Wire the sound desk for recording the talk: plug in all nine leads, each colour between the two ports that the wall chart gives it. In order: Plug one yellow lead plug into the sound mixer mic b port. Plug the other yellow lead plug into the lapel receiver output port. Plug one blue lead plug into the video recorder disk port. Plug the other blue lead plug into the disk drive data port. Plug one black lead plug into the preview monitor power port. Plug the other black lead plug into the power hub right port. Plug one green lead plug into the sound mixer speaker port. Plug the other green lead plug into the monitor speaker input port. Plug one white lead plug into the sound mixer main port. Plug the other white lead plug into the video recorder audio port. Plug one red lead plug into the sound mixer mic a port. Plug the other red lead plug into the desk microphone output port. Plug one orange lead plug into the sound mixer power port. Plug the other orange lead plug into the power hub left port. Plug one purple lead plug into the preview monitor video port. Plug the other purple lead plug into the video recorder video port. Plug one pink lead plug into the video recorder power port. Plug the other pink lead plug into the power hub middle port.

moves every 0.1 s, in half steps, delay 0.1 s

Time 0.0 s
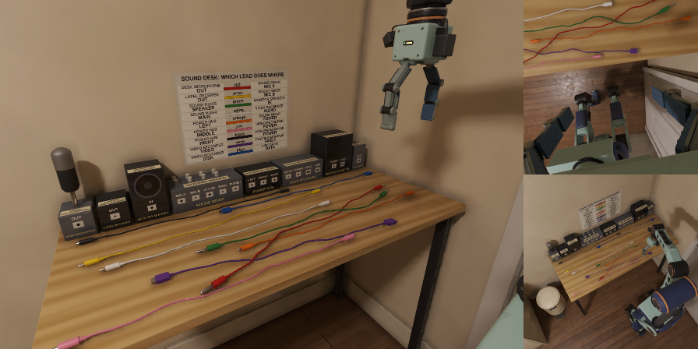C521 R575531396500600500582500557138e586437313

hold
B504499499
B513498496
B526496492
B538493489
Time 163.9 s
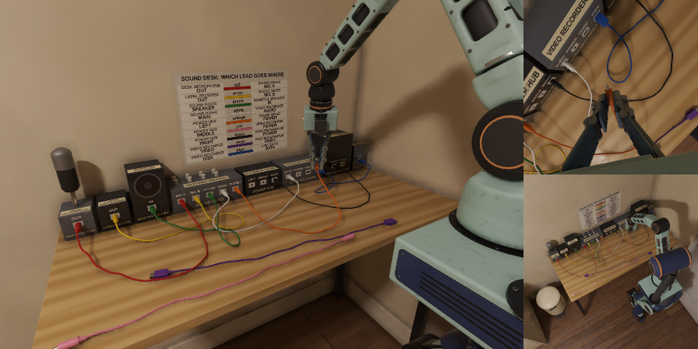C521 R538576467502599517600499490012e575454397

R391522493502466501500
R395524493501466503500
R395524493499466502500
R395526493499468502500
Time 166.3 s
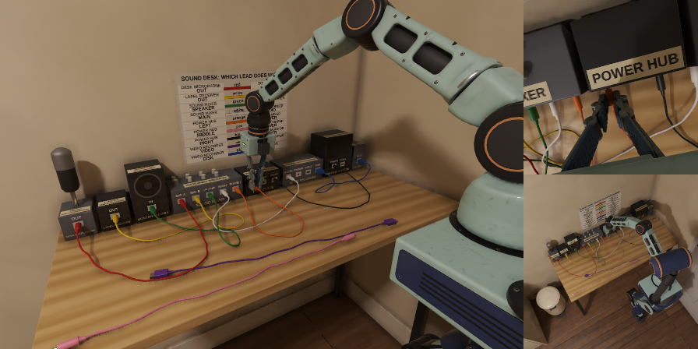C521 R493595475493599514588500548012e555482415

R488500526
R488500524
R493500517
R498502506
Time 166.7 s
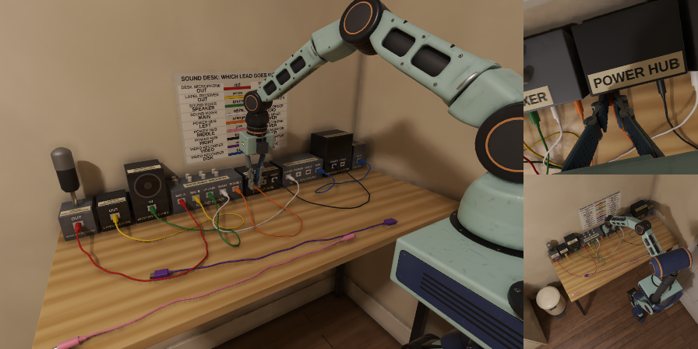C521 R492595476493599514588499547012e554484416

R503504497
R504504495
hold
hold
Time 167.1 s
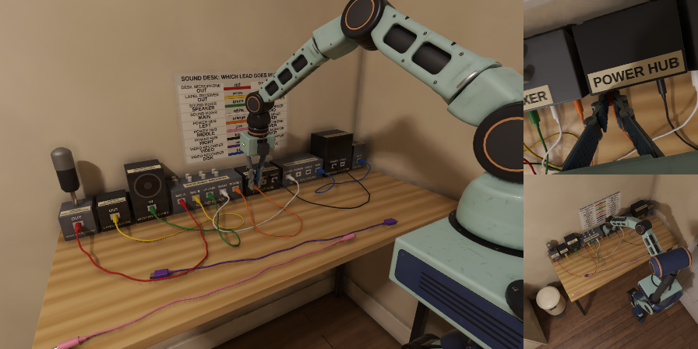C521 R492595476492598516588500548012e555481415

R503504499498500499510
R503500499
R504482495
R508460488500502500509e516472490
R526450477500512500500
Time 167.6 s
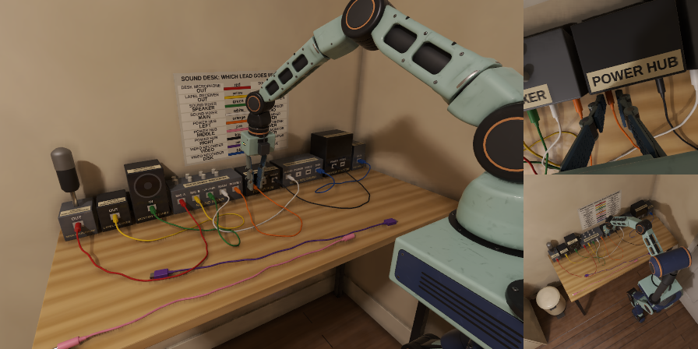C521 R493592475492598515588500547024e557478414

R547456469500522500500
R560472468500530500500
R568490471498534499500
R569500473499536497500
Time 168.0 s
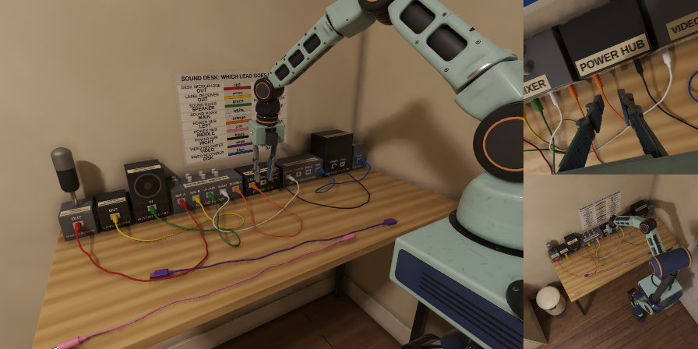C521 R504585468494598517595500531030e563466406

R570500471499536497500
R570500470498536499500
R570500470498538499500
R570502470498538499500
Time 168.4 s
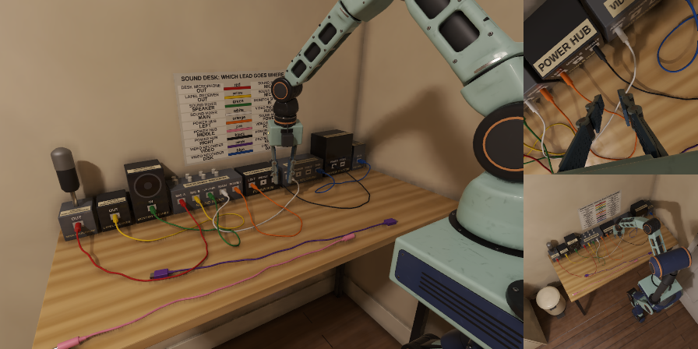C521 R519585462499598518600500503030e566459399

R569502467499536497500
R573502468499536497500
R571502466500536500500
R571502466500536500500
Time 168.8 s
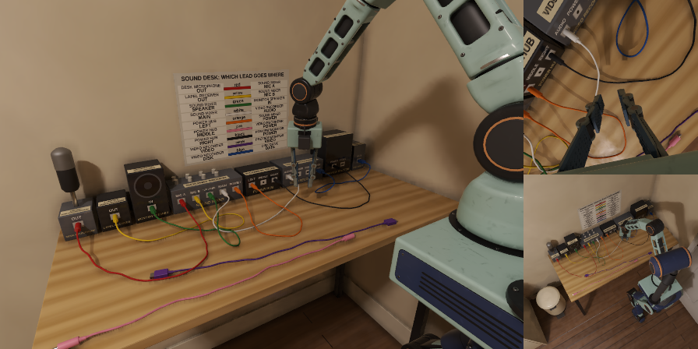C521 R535585455504598517597500475030e569453393

R571502466499536497500
R573502466499538497500
R573502466498538499500e521484481
R571502466498536499500e522484482
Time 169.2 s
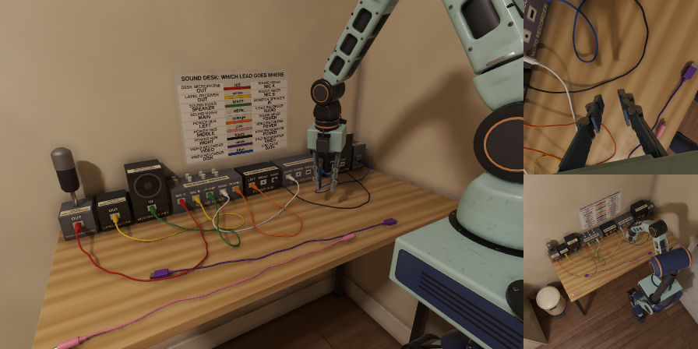C521 R551585447509598515586500449030e573448387

R571502468501536498500e517486480
R571504466501536498500
R574502464498536499500
R573502466498536499500
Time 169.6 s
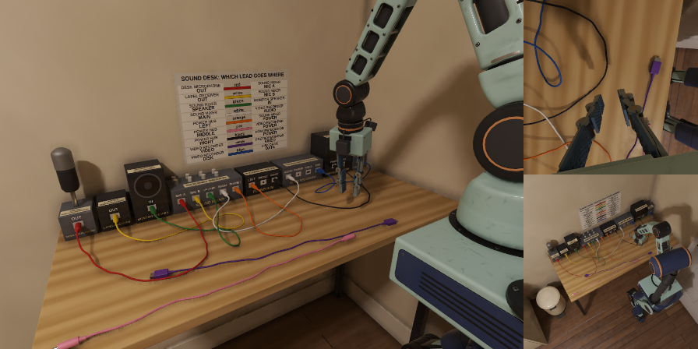C521 R567586439512598512569501427030e577445383

R571502466499536497500
R570502465501536498500
R566502468500534500500
R554502475498528499500
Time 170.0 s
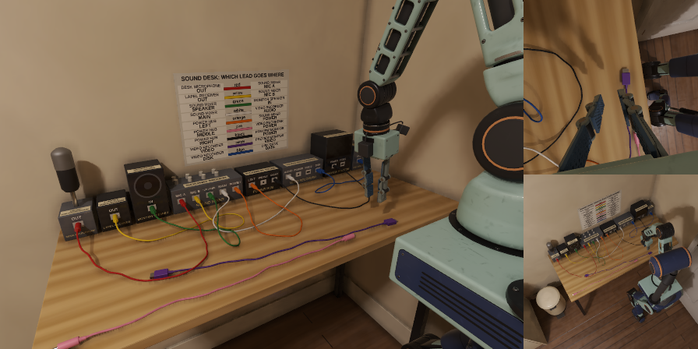C521 R582587432515598509546501411030e581443379

R539502483499520497500
R524502489501512498500
R513500493500506500500
R505500497
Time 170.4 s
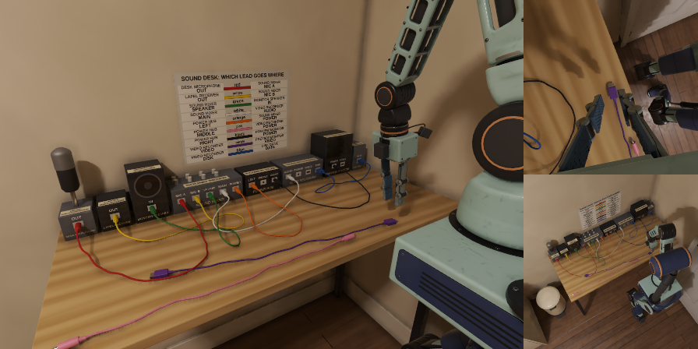C521 R590587428516598506534500406030e582443378

hold
hold
R496518501
R492538500
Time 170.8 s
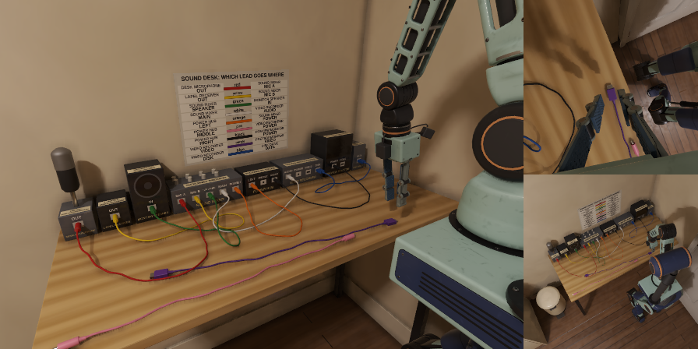C521 R590587428516599506533500406030e582443380

R490554499
R490558497
R494552498
R498538499
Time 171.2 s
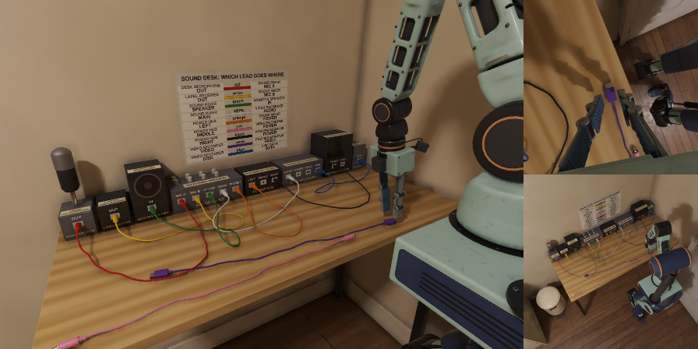C521 R588599427516598505533500406030e575450391

R500526500
R500520500
hold
R500510500500500500490
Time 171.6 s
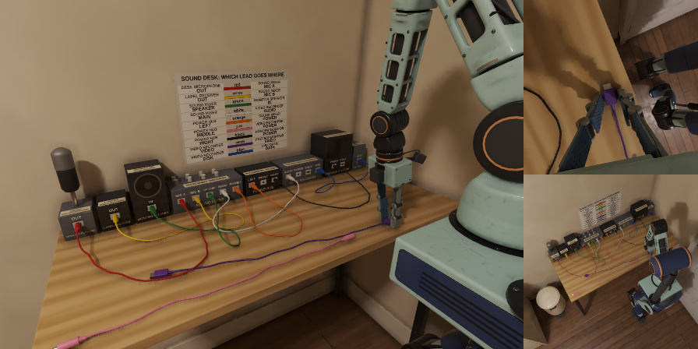C521 R588603427516598506533500406030e574452394

R500510500501500498490
R500510500501500498490
R499510502500500500490
R499510502500500500490
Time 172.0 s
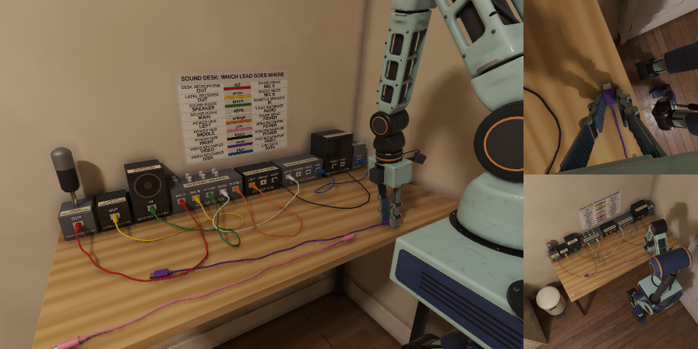C521 R588603427517598506534500406021e573452394

R499510502500500500490
R499508502500500500490
R500508500500500500490
R500508500500500500490
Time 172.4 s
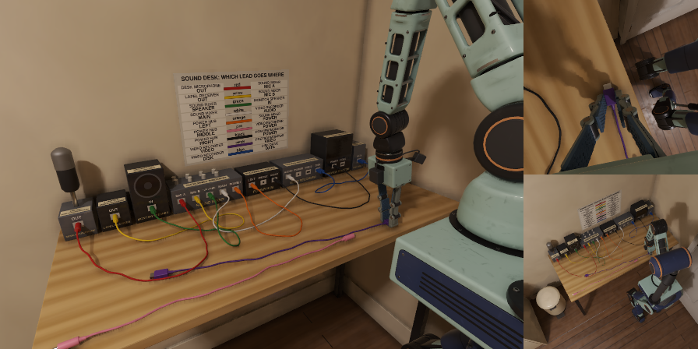C521 R588603427517598506533500406019e573452394

hold
hold
R500492513500492500500
R500476525500484500500
R501454538500478500500
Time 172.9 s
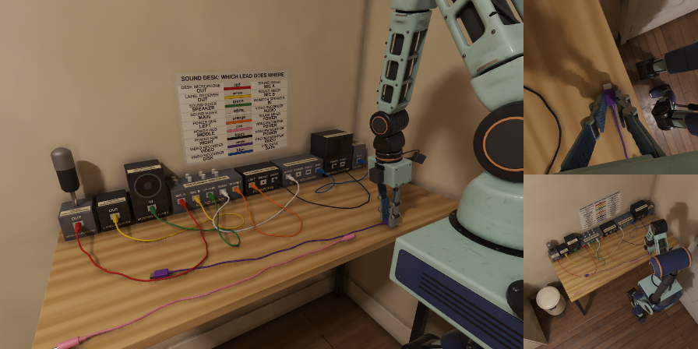C521 R588602429516598507537500407019e575451392

R500442548500472500500
R499448556500466500500
R499462558500466500500
R497474562500466500500
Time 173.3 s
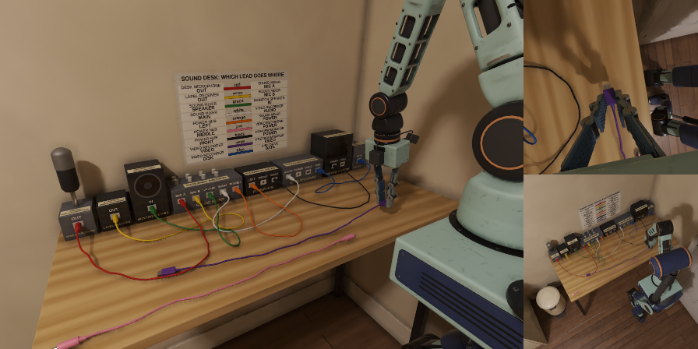C521 R588591440514598510557500418019e583447388

R499484565500466500500
R501492565500466500500e530512526
R499496563502464501500
R499496563502464501500
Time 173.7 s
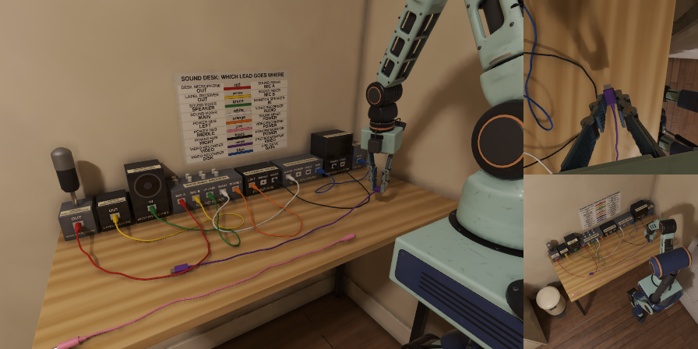C521 R588588454512598513576499435019e589450393

R499496565500466500500
R501496565500466500500
R501496565502466501500
R501496565502466501500
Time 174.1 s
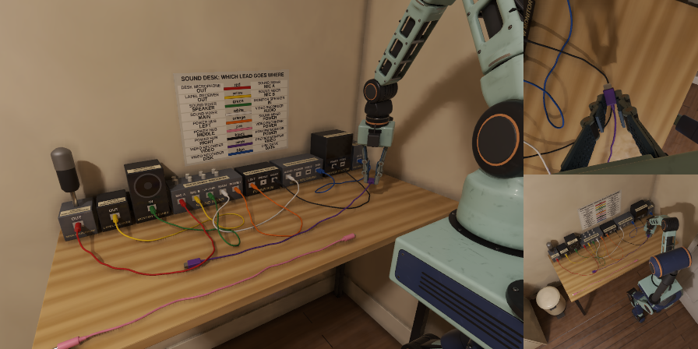C521 R588587468508599515591499458019e594454400

R499496563502466501500
R500496561502466501500
R499496556502470501500
R499498544500476500500
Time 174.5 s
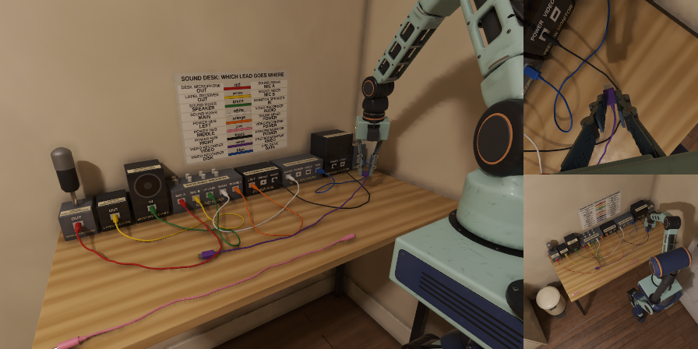C521 R588586482504599517599499483019e600460407

R499498531500484500500
R502498515502492501500
hold
hold
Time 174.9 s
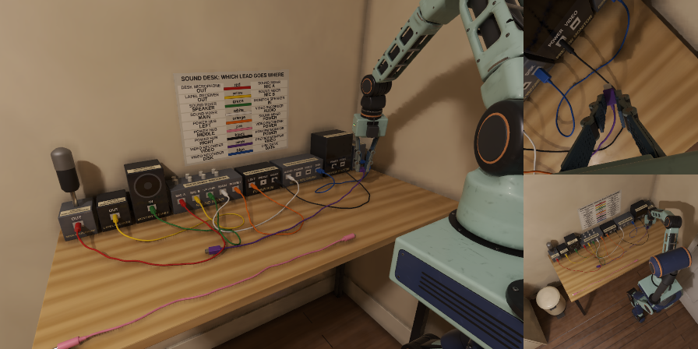C521 R588586487502598517600500493019e602462409

hold
hold
hold
hold
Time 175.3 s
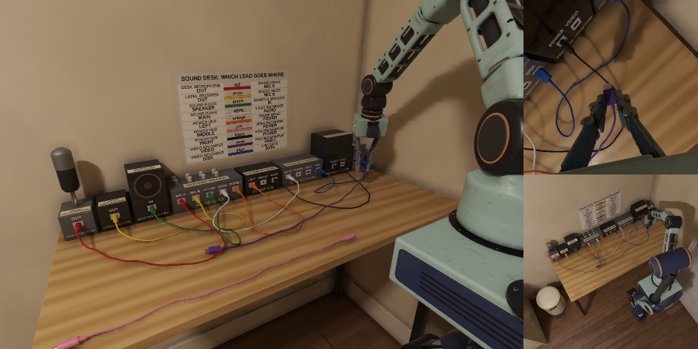C521 R588586487502598518600500493019e602462408

hold
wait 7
R498500512500492500500
R499500523500486500500
R501502530500482500500
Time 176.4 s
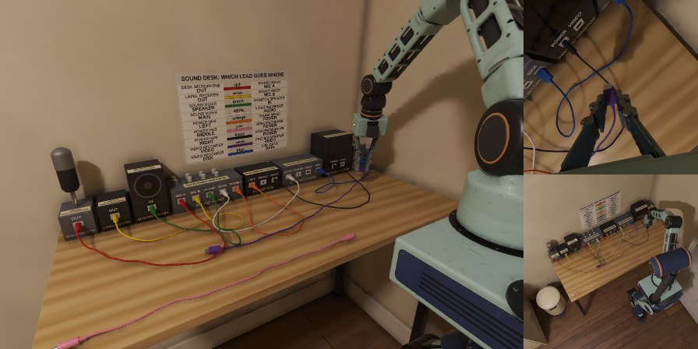C521 R588586490501598517600500498019e603463410

R503500532500480500500
R500500534500480500500
R499500531502482501500
R499500529502482501500
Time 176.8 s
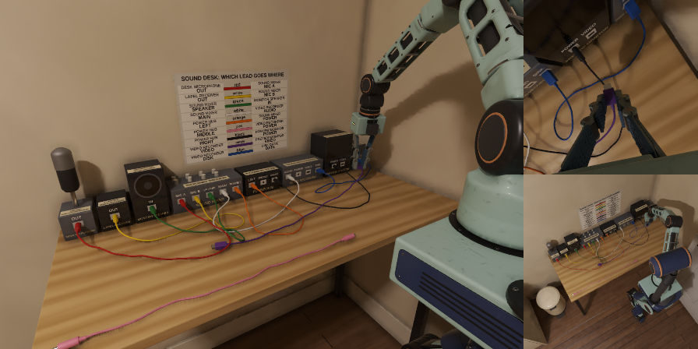C521 R588586497498598517599500513019e606468414

R500500525502484501500
R502500515
R501500504500498500500
R500498500
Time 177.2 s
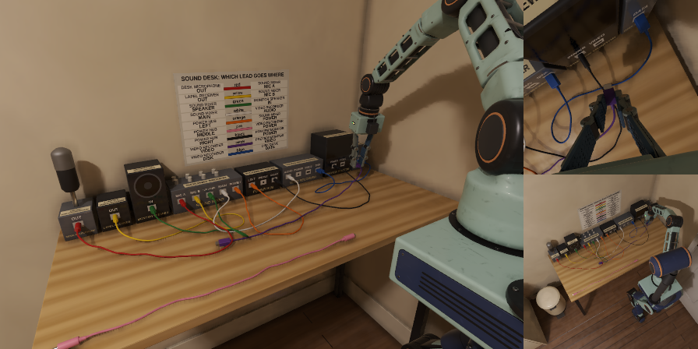C521 R588586500497598517598500520019e607471416

hold
hold
R499502510500494500500
R499506523500488500500
R501508532500484500500
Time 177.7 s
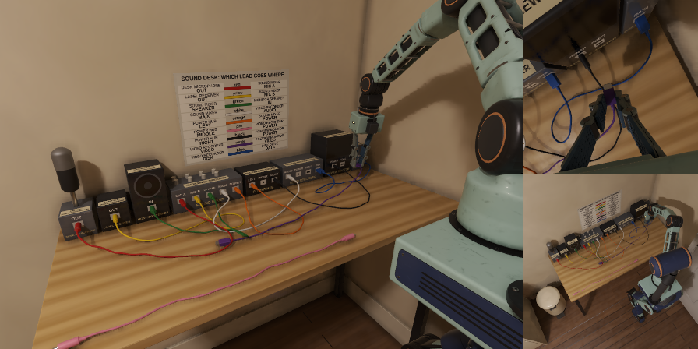C521 R588586502496598517597500523019e608473417

R500508534500482500500
R500508534500482500500
R500510534502482501500
R499516535502482501500
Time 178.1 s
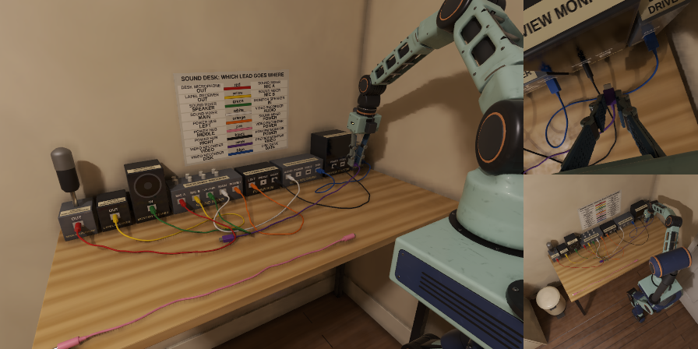C521 R588588509494599516593500536019e609480422

R499520537503484499500
R495524536503490499500
R495522530500494500500
R495514522
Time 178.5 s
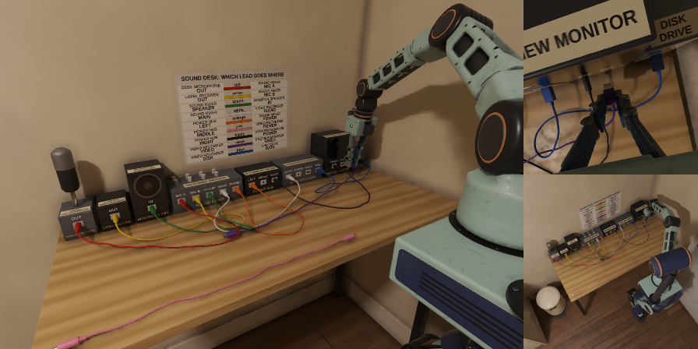C521 R587593517492598516589500545019e608490427

R496508513
hold
hold
hold
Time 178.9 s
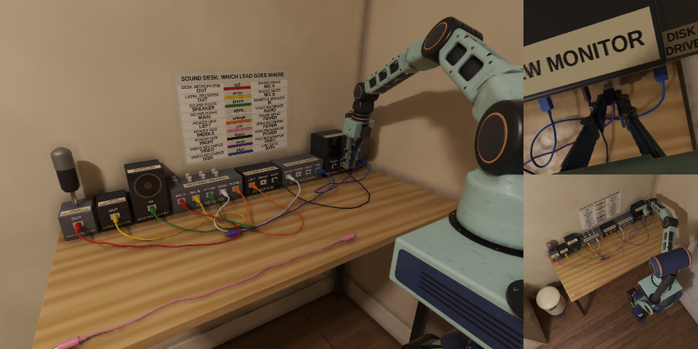C521 R586594519492599515589500546019e607492429

R509486484e516480488
R517472466e527456473
R531460442500498500500
R538458426500496500500
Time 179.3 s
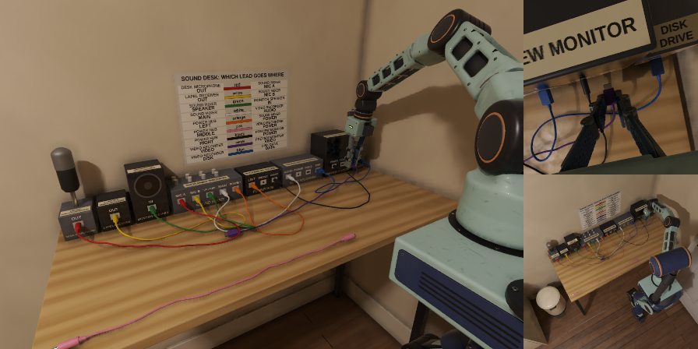C521 R589590514492598516589499546019e612483423

R546464414498494499500
R549476409497492501500
R552482407497492501500
R553482405497492501500
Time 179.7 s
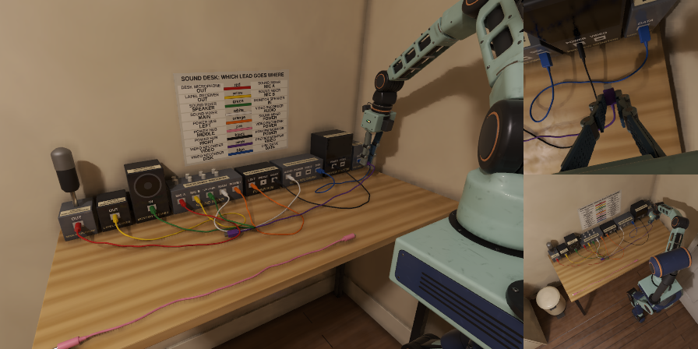C521 R599583495492598516587499550019e621467408

R553482405498490499500
R553482410496490499500e534460431
R558480422496490501500
R563480438497490501500
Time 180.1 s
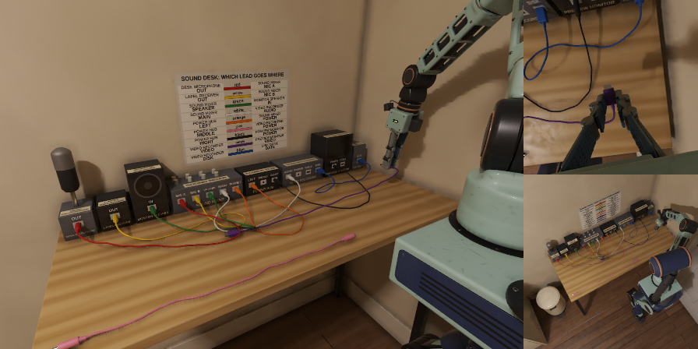C521 R611579475491598515583499556019e628457392

R564482463497490501500
R565482487498490499500
R563484505498490499500
R560486515500490500500
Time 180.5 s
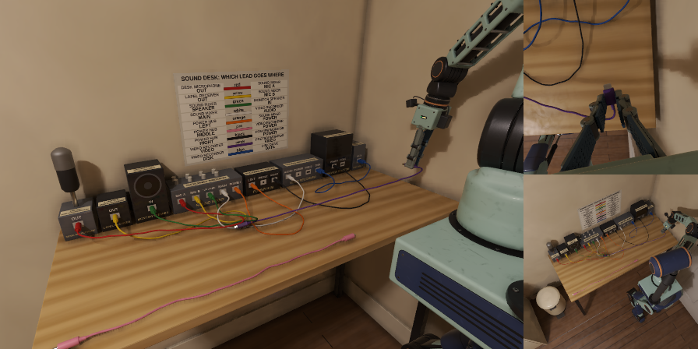C521 R625575468489598514579500562019e634457386

R555488517500492500500
R544490514500494500500
R525494508
hold
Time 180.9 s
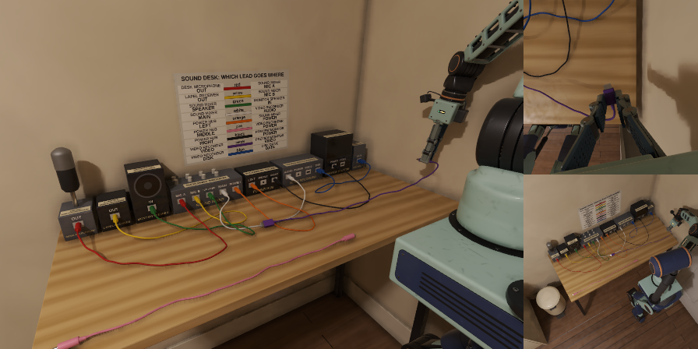C521 R636573471488598513575501566019e639460386

R500498500501500498500
hold
R500500500
hold
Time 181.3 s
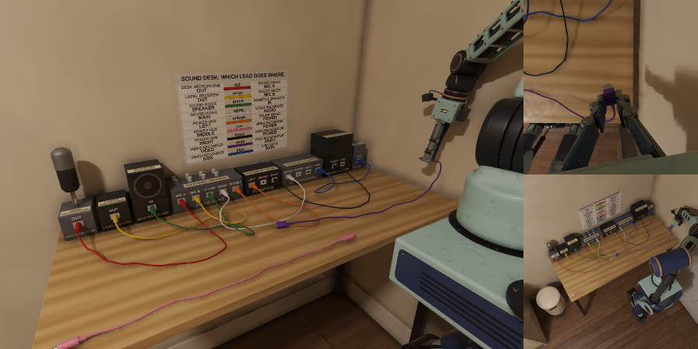C521 R636572471489598513575500566019e638460386

hold
R485504514500502500500
R468510528500504500500
R451518543500506500500
R440522552500508500500
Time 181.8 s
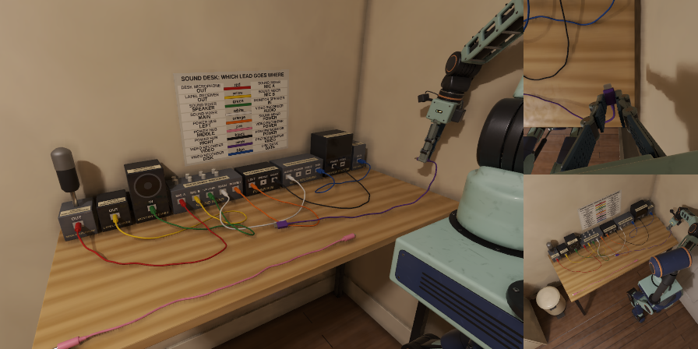C521 R631574475489599513576500565019e636462392

R433524561501510498500
R428524563501510498500e471528558
R428524563502510501500e470532556
R430524564502512501500e464534556
